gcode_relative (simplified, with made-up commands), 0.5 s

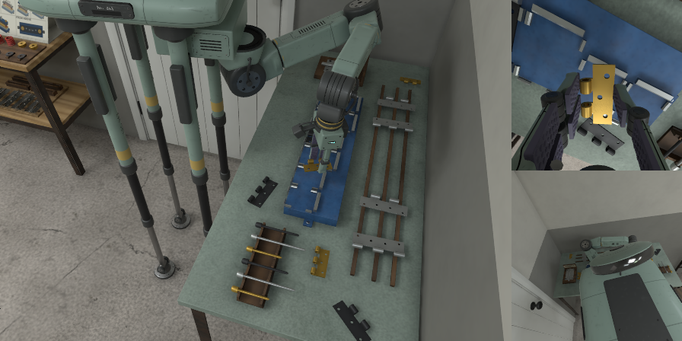R 469 -201 107, -2 8 -100, 29 -95 -8, 35. Base. Camera 412 -936 869, -10 66 -75, 99 15 0

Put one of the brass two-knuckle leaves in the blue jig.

G91 G1 X-30.3 Y-79.6 Z-38.0 A-0.1 B0.1 C-22.7 S25.7
